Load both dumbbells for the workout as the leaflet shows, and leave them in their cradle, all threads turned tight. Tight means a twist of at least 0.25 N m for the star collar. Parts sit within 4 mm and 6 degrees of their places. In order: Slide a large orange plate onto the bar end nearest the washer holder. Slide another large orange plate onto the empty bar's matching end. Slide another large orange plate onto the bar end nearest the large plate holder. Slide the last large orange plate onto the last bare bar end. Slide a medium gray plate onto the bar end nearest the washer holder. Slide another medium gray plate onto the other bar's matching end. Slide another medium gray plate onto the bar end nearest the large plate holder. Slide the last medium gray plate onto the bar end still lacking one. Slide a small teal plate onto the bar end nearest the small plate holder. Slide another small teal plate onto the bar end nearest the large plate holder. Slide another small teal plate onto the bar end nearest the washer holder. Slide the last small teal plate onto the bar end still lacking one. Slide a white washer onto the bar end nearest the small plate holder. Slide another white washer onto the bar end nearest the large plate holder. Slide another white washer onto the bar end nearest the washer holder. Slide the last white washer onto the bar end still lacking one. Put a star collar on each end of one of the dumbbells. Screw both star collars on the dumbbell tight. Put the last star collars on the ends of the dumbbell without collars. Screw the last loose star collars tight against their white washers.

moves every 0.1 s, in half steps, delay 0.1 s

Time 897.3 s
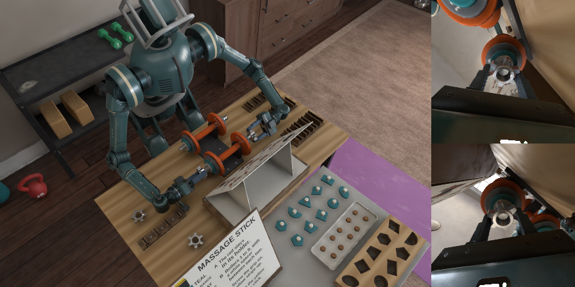C552 R483780430575500566448561559052e387778446 L535780478425500434552561440054e541766579

R502498500590502582500 L502502498408498418500e480522494
R502498500590502582500 L502498498408500418490
R500498500590502582500 L502498498408500418490
R500498500588502582500 L500498498410500420490
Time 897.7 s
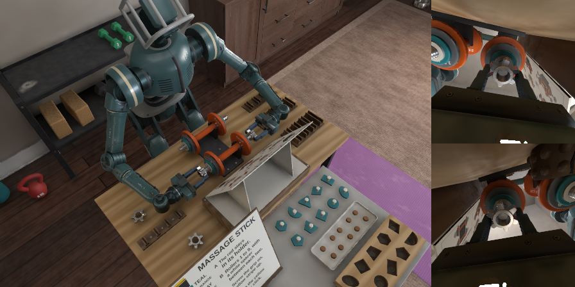C552 R483780430575499567434487574052e385775443 L535781477425500434566486426053e538770578

R500498500588502582500 L500498498410498418500
R500498500588502582500 L500498498410498418500
R500498500588502582500 L502498498410500420500e482516486
R500498500586502582500 L502498498412500420500
